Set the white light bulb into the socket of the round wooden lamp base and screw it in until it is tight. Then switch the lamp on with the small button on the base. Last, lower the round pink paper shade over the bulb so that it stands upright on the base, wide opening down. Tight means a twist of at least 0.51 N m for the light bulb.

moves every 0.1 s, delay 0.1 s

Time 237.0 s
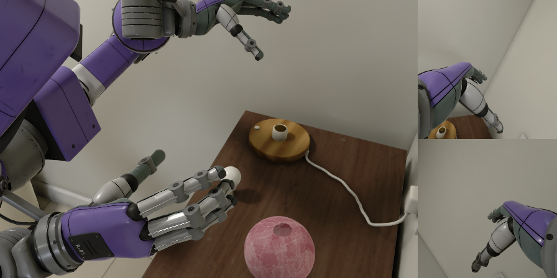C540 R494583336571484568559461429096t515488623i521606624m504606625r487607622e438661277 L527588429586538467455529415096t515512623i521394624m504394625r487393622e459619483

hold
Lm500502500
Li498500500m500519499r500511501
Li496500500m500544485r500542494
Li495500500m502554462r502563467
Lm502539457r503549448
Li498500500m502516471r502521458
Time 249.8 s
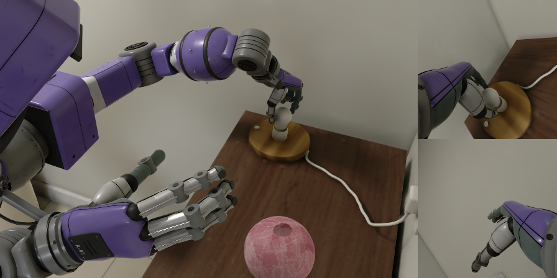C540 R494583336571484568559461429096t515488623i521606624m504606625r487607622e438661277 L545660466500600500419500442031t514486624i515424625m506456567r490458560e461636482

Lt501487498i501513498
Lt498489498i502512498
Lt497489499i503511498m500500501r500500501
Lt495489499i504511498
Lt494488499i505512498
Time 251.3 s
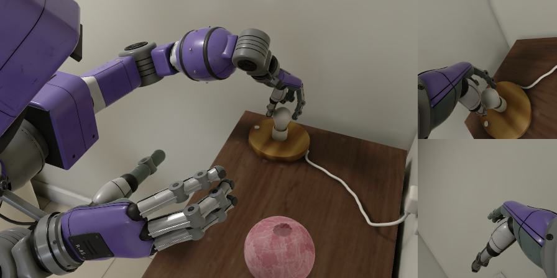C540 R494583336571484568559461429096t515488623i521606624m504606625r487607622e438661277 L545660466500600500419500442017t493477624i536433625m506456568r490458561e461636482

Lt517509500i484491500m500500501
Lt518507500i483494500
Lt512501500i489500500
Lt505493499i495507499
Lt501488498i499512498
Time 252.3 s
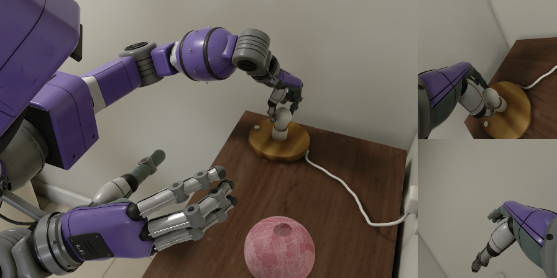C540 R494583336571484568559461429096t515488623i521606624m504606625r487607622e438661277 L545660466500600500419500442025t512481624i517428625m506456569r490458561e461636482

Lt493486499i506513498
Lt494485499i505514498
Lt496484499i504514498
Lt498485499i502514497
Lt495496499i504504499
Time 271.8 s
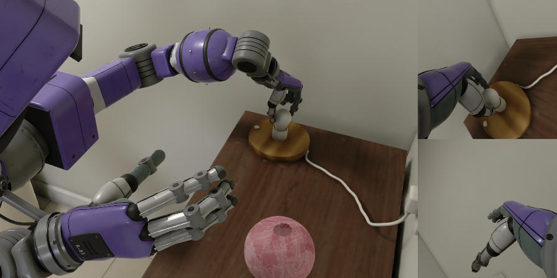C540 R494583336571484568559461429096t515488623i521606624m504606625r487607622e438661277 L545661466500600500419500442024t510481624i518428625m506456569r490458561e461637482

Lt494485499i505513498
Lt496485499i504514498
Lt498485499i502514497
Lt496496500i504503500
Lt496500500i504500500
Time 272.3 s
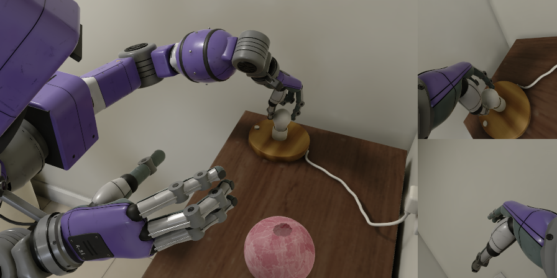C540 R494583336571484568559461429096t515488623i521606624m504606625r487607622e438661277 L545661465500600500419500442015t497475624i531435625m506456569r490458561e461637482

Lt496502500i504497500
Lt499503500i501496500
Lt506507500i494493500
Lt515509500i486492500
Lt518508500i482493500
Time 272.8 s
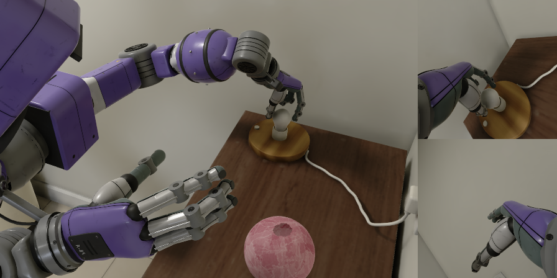C540 R494583336571484568559461429096t515488623i521606624m504606625r487607622e438661277 L545661466500600500419500442020t495478624i534430625m506456569r490458561e461637482

Lt514503500i486498500
Lt507496499i493504499
Lt503490499i499510499
Lt502488498i501512498
Lt499489498
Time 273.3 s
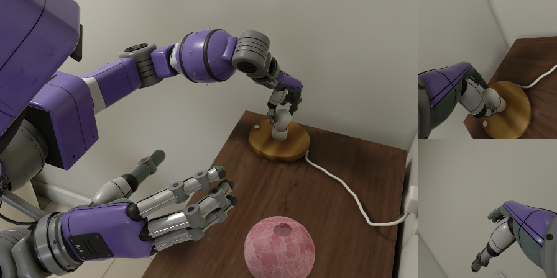C540 R494583336571484568559461429096t515488623i521606624m504606625r487607622e438661277 L545661466500600500419500442025t514481624i515428625m506456569r490458561e461637482

Lt498489498i502511498
Lt497489499i503511498
Lt496489499i504511498
Lt496488499i505512498
Lt496488498i505512497
Lt496487498i504512497
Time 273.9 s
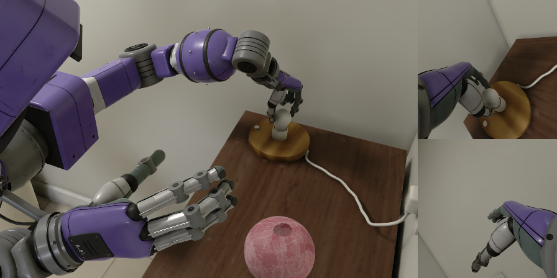C540 R494583336571484568559461429096t515488623i521606624m504606625r487607622e438661277 L545661466500600500419500442023t508481624i521429625m506456569r490458561e461637482

Lt497487498i502512497
Li501512498
Lt497500500i502500500
Lt497503500i503497500
Lt498503500i502496500
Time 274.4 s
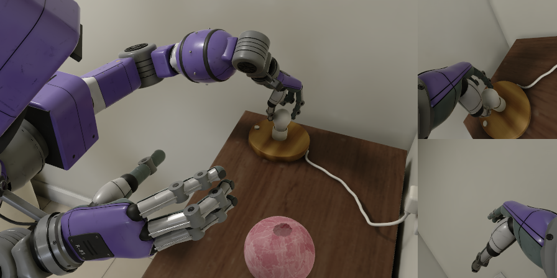C540 R494583336571484568559461429096t515488623i521606624m504606625r487607622e438661277 L545661465500600500419500442022t502480624i528430625m506456569r490458561e461637482

Lt502504500i498496500
L500501500t507505500i492496500
Lt512504500i488496500
Lt511503500i489497500
Lt507497500i494503500
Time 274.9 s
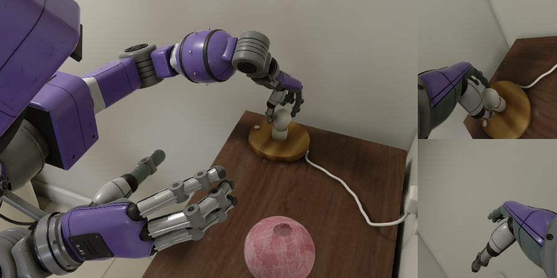C540 R494583336571484568559461429096t515488623i521606624m504606625r487607622e438661277 L545661466500600500419500442031t510486624i519424625m506456569r490458561e460637482

Lt503491500i498509499
Lt501487499i500513498
Lt498489498i501512498
Li502511498
hold
hold
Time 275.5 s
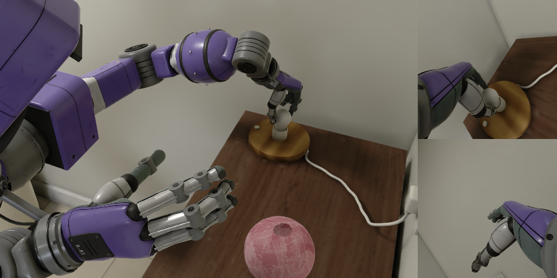C540 R494583336571484568559461429096t515488623i521606624m504606625r487607622e438661277 L545661466500600500419500442024t513481624i515428625m506456569r490458561e460637482

Lt498490499i502511498
Li503511498
Lt498489499
hold
Lt499489498i502511498
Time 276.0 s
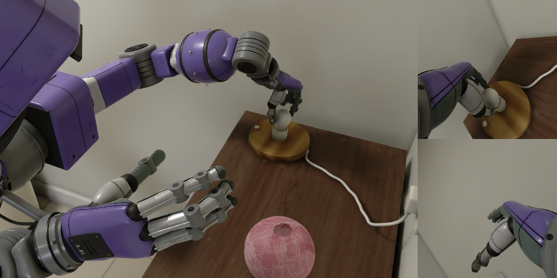C540 R494583336571484568559461429096t515488623i521606624m504606625r487607622e438661277 L545661466500600500419500442024t512481624i517428625m506456569r490458561e460637482

L500500500t501490499i501510498
Lt501496499i501505499
Lt499503500i500498500
Lt499505500i500496500
Lt500504500
Lt502503500i498497500
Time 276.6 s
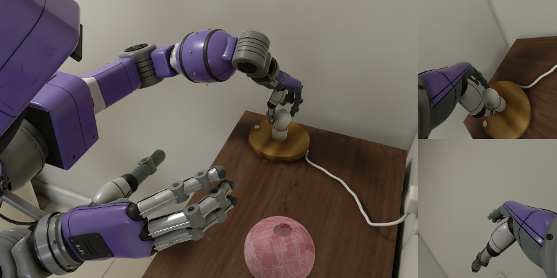C540 R494583336571484568559461429096t515488623i521606624m504606625r487607622e438661277 L545661466500600500419500442028t510484624i519426625m506456569r490458561e460637482

Lt504501500i497499500
Li497499500
Lt499500500i501500500
Lt501499500i500499500m500501504r500501503
Li499499500m500501505r500501504
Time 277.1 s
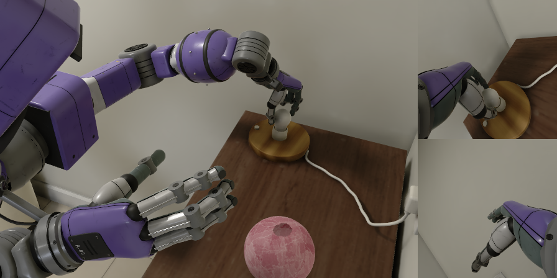C540 R494583336571484568559461429096t515488623i521606624m504606625r487607622e438661277 L545661466500600500419500442032t513486624i517423625m506456570r490458561e460637482

Lt502501500i498497500r500502504
L501500498504501503500
L501499498510501507500
L500498499514500510500e507415493
L499499500515499510500
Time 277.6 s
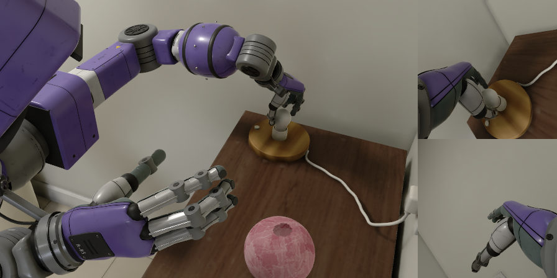C540 R494583336571484568559461429096t515488623i521606624m504606625r487607622e438661277 L545661466493599510418500443033t515487624i515420625m506457574r490460566e461626482

L501502496515500511500
L502501496515500510500
L502501496515500510500
L502500497515500510500
L502501497510501508500
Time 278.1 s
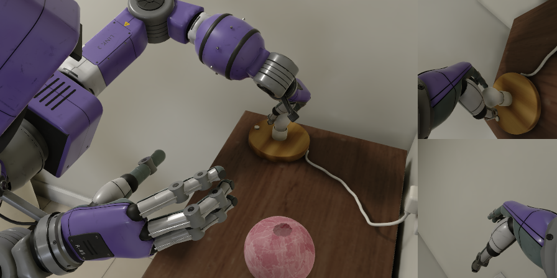C540 R494583336572484568559461429096t515488623i521606624m504606625r487607622e438661277 L545661465475590536419500442033t515487624i515420625m506457574r490460566e471599470

hold
hold
Lt500498500i500501500
Lt500494500i500505500
hold
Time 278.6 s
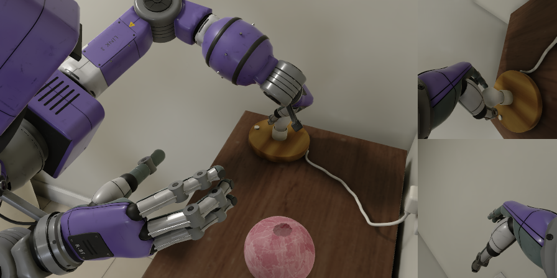C540 R494583336571484568559461429096t515488623i521606624m504606625r487607622e438661277 L545661465471586542418500443032t515486624i515421625m506457574r490460566e475596465

Lt500495500i500505500
Lt500496500i500505500
Li500501500
Lt500499500i500503500
Lt501493499i501510498m500500498r500500498
Lt501486497i502516496m500500497r500500497
Lt501484497i502518496m500500497r500500497
Lt501483496i502518496m500500497r500500497
L500501500m500500497r500500497
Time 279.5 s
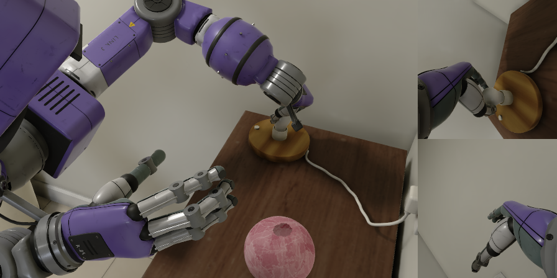C540 R494583336571484568559461429096t515488623i521606624m504606625r487607622e438661277 L545661465471586541418500443023t515479624i515427625m506457571r490460563e475596465

L500503500m500500497r500500497
L499503500501504500500m500500497r500499497
L499503500501511500500
L498503500500515500500t502484497m500500497r500499497
L498503500499516500500
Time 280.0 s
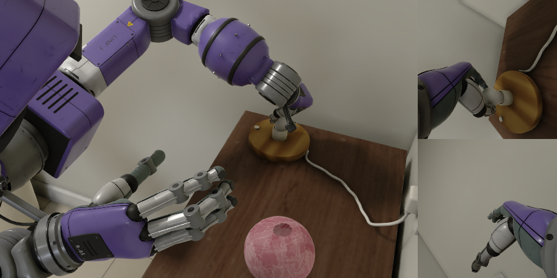C540 R494583336571484568559461429096t515488623i521606624m504606625r487607622e438661277 L545661465475586545413500451023t514479624i514427625m506457567r490459558e474597467

L498503500500517500500
L498503500500517500500m500499498r500499499e484511517
L498503500500517500500
L498503500500516501500
L498503500500516501500
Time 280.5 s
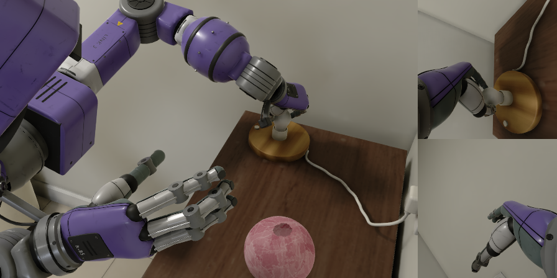C540 R494583336571484568559461429096t515488623i521606624m504606625r487607622e438661277 L545661465489586550402501478023t514479624i515427625m506456563r490458556e465602475

L498503500500517500500
L499503500500517500500
L499503500500517500500
L499503500500516500500
L498503500500516500500
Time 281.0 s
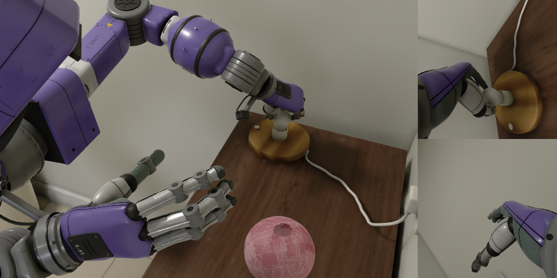C540 R494583336571484568559461429096t515488623i521606624m504606625r487607622e438661277 L545661464504586551400501507023t514480624i515427625m506456563r490458556e457607482

L498503500500517500500
L498502501499517500500
L499502501499516501500
L499503501500517501500
L498503501500517500500
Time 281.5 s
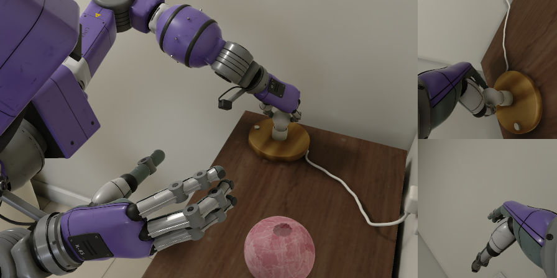C540 R494583336571484568559461429096t515488623i521606624m504606625r487607622e438661277 L545661464518586548407500536023t514480624i515427625m506456563r490458556e449599482

L498503501499516500500
L499503501499516500500
L499503501500517501500
L499503501500517500500
L499503501500516500500
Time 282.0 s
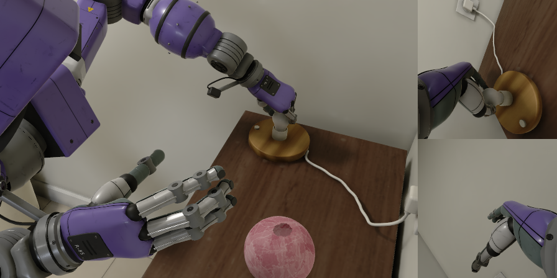C540 R494583336571484568559461429096t515488623i521606624m504606625r487607622e438661277 L544661465531586541421500561023t514480624i514427625m506456563r490458556e445594482

L499502502500516500500
L499503502500517500500t504482497i503516497m500499499r500499500
L499503501500517500500
L499503500499517501500
L500503499499513501500t500484496i502518496
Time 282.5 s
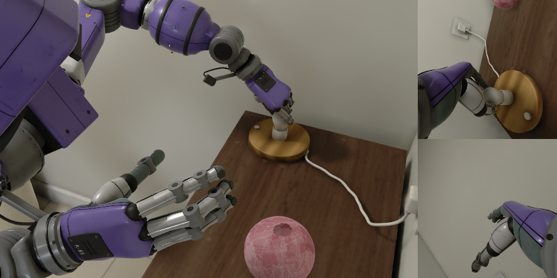C540 R494583336571484568559461429096t515488623i521606624m504606625r487607622e438661277 L544661465542585531441500581023t517478624i515426625m506455562r490457556e441601486

hold
hold
hold
L500500500500500500500t498484497
hold
hold
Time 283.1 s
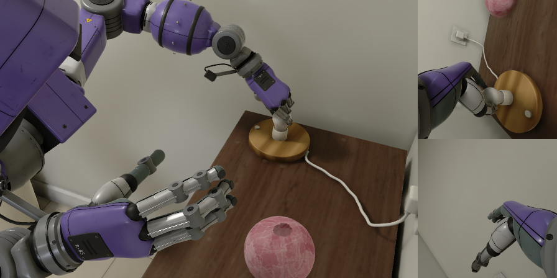C540 R494583336571484568559461429096t515488623i521606624m504606625r487607622e438661277 L544661465544586527447500585023t518478624i514426625m506455562r490457556e441606487

Lt497485497
L501501500
Lt498492499i502510499
Lt501500500i500499500
Lt500501500
Lt500501500i500499500
Lt500502500i500498500
Lt500502500i500497500
L500500500t499506500i501495500m500501504r500502504
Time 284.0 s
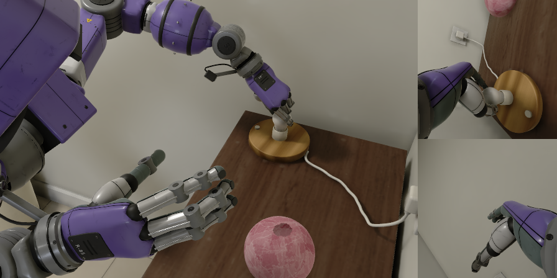C540 R494583336571484568559461429096t515488623i521606624m504606625r487607622e438661277 L544661465544586527448500585027t518481624i514423626m506455562r490457556e441606487

Lt498505500m500501506r500501505
Li501498500m500500506r500501505
Lm500500506r500501505
Lm500500505r500501505
Lm500501504
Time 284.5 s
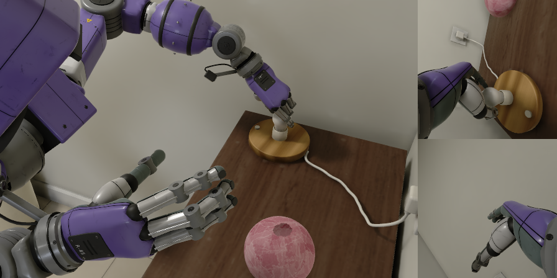C540 R494583336571484568559461429096t515488623i521606624m504606625r487607622e438661277 L544661465544586527448500585034t516486624i515419626m506456571r490459563e441606487

L500501500500496500500
L501502499500489500500t499500500
L501502498500484500500m500500501
L501501497500482500500
L501500498500482500500
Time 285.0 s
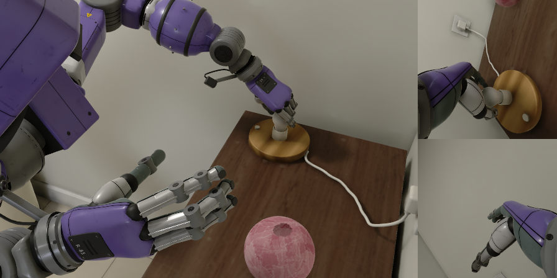C540 R494583336571484568559461429096t515488623i521606624m504606625r487607622e438661277 L544662465539586534434500575034t515486624i515419626m506457574r490459566e442600485

L501500497500482500500
L502501497500481500500
L502500498499481500500
L502500499499481500500i500501500
L502499500500481500500
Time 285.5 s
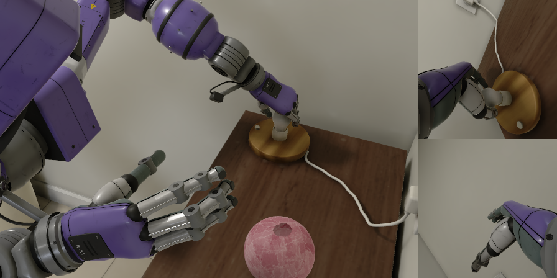C540 R494583336572484568559461429096t515488623i521606624m504606625r487607622e438661277 L544662464525586544413500550034t515487624i515419626m506456574r490459566e447590479

L502500499500481500500
L502500499500481499500
L502500500500480499500
L502500500500481500500
L502500500500481500500
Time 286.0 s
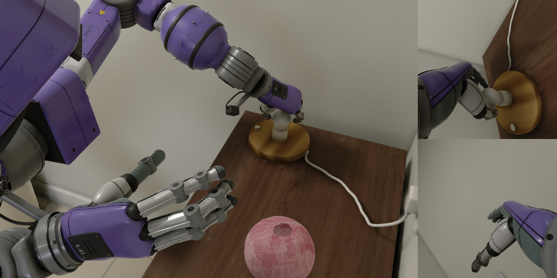C540 R494583336572484568559461429096t515488623i521606624m504606625r487607622e438661277 L545662464509586550401500517033t515487624i515420626m506456574r490459566e453595479

L502500499501482500500
L502500500501482500500
L502500500500481500500
L502500500500481500500
L501500500500482500500
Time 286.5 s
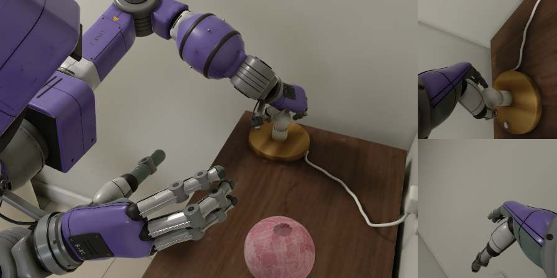C540 R494583336572485568559461429096t515488623i521606624m504606625r487607622e438661277 L545662464492586550401500483033t515487624i515420626m506456574r490459566e463598475

L501500500500481500500
L502500501500481500500
L502500501500481501500
L502500500500481500500
L502500500500486500500
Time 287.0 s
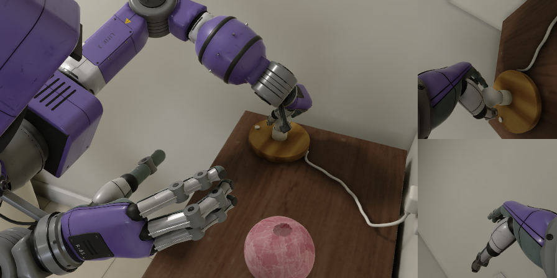C540 R494583336572484568559461429096t515488623i521606624m504606625r487607622e438661277 L545662464474586544413499451033t515487624i515420626m506456574r490459566e472594466

L501500500
hold
L499500500500500500500
L500500500t500495500i500505500
hold
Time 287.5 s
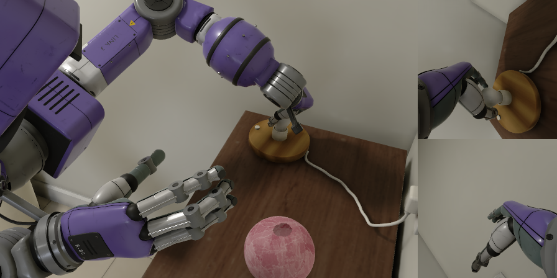C540 R494583336571484568559461429096t515488623i521606624m504606625r487607622e438661277 L545662464470586542418500443033t515486624i515420626m506456574r490459566e476593462

Lt500495500i500506500
Lt500496500i500506500
Lt500496500i500501500
Lt500498500i500505499
Lt500492499i501512498m500500498r500500498
Lt501485497i502518496m500500497r500500497
L499501500t501484497i502519496m500500497r500500497
L499502500t501482496i502519495m500500497r500500497
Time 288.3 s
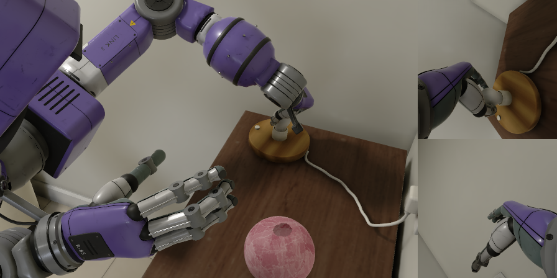C540 R494583336571484568559461429096t515488623i521606624m504606625r487607622e438661277 L546662464470586542418500443024t515480624i515426625m506456572r490459563e476593462

L499503500500503500500m500500497r500500497
L499503500500510500500m500500497
L498503500500515500500t502483497m500500497r500499497
L498503500500516500500e485503516
L499503499500516500500t499484497m500500497r500499497
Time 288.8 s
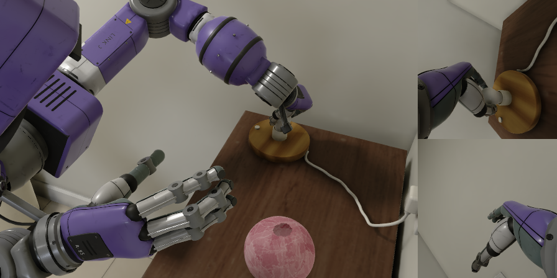C540 R494583336571484568559461429096t515488623i521606624m504606625r487607622e438661277 L545662464477586546411500455023t517479624i514426625m506456567r490458559e473594466

L499503499500517500500
L498503500500518500500t497484497m500500497r500499498
L498503500500518500500
L499504500500516500500
L499504501500511500500t495484497i503520496m500499499
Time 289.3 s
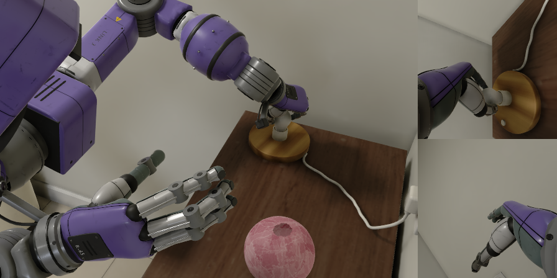C540 R494583336571484568559461429096t515488623i521606624m504606625r487607622e438661277 L545662464491586551402500482023t518479624i514426625m506456563r490457556e465597474

L499504501500508500500
L500504501500507500500
L500504501500507500500
L500501500500499500500t494484496i504520495
hold
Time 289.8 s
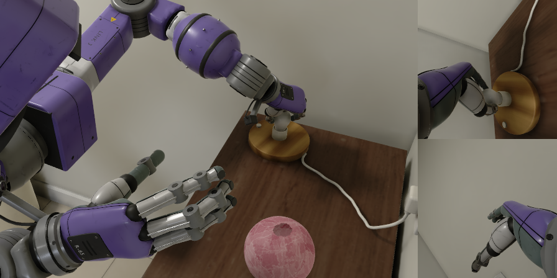C540 R494583336571484568559461429096t515488623i521606624m504606625r487607622e438661277 L545662464497586551400500494023t518479624i514427626m506455562r490457556e461600477

L501501500
hold
hold
hold
Lt495480495i503523494
Lt497469490i505532488m500500501
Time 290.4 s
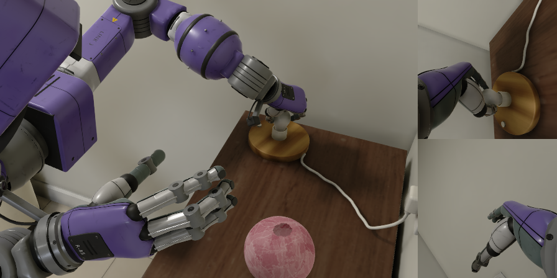C540 R494583336571484568559461429096t515488623i521606624m504606625r487607622e438661277 L545662464495586551401501490023t516479624i515427625m506455562r490457556e462600477

Lt498468489i506534487
Lt498466489i506535487
hold
hold
L500501500
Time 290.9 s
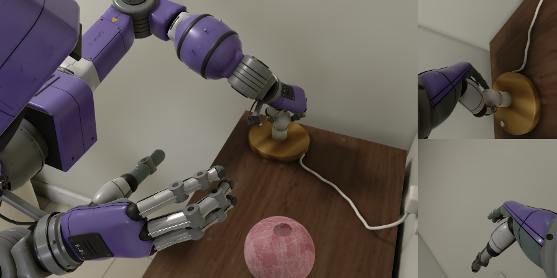C540 R494583336571484568559461429096t515488623i521606624m504606625r487607622e438661277 L545662464496586551401501490022t516479624i517428625m506455563r490457556e462600477

hold
L500502500
L500506500
L500511500
L500514500
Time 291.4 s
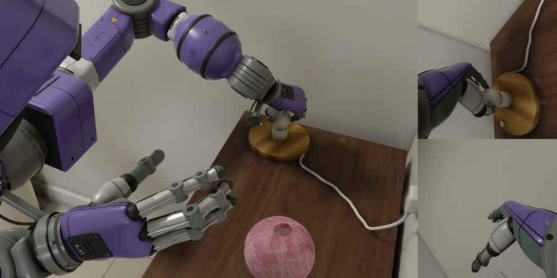C540 R494582336571484568559461429096t515488623i521606624m504606625r487607622e438661277 L545662464496586551401502490023t515479624i517428625m506455563r490457556e462600477

L500514500
Lt507467489m500500499
L501510504500502501500
L500511505500505501500
L500512504500508501500
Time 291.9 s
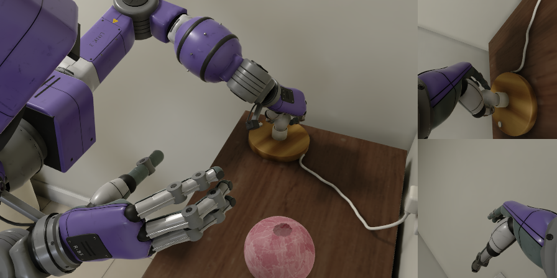C540 R494583336571484568559461429096t515488623i521606624m504606625r487607622e438661277 L545663463497586551400501491021t511479624i518431625m506455563r490457556e463601477

L499512504499510501500
L499512504499510501500
L499511504500510501500
L500512504500510501500
L500512504500511501500
